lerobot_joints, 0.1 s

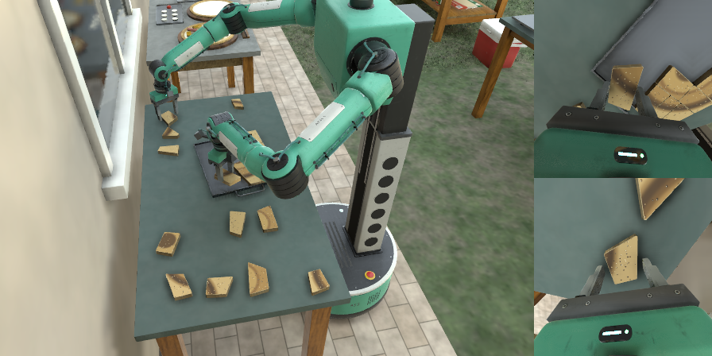R joints 75 36 -101 55 -89 66 -100, 725 -372 26, 1 0 -100, 86 51 1, 71. L joints 67 34 -91 104 67 -82 27, 524 115 66, 1 0 -100, -70 -71 -1, 48. Torso joints 775. Base. Camera 577 1217 1039, -13 -73 -67, -98 19 -1
{"right_j1.pos": 75.0, "right_j2.pos": 36.0, "right_j3.pos": -101.4, "right_j4.pos": 55.0, "right_j5.pos": -88.5, "right_j6.pos": 66.0, "right_j7.pos": -100.4, "right_grip.pos": 65, "left_j1.pos": 66.7, "left_j2.pos": 33.7, "left_j3.pos": -90.7, "left_j4.pos": 103.7, "left_j5.pos": 67.1, "left_j6.pos": -81.5, "left_j7.pos": 27.2, "left_grip.pos": 44, "t1.pos": 774.5, "forward.pos": 0.0, "left.pos": 0.0, "turn_left.pos": 0.0}

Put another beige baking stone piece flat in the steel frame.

{"right_j1.pos": 75.1, "right_j2.pos": 36.0, "right_j3.pos": -101.4, "right_j4.pos": 55.0, "right_j5.pos": -88.6, "right_j6.pos": 66.0, "right_j7.pos": -100.4, "right_grip.pos": 65, "left_j1.pos": 67.1, "left_j2.pos": 33.3, "left_j3.pos": -93.5, "left_j4.pos": 107.6, "left_j5.pos": 66.1, "left_j6.pos": -80.8, "left_j7.pos": 17.5, "left_grip.pos": 35, "t1.pos": 774.0, "forward.pos": 0.2, "left.pos": 0.2, "turn_left.pos": 0.0}
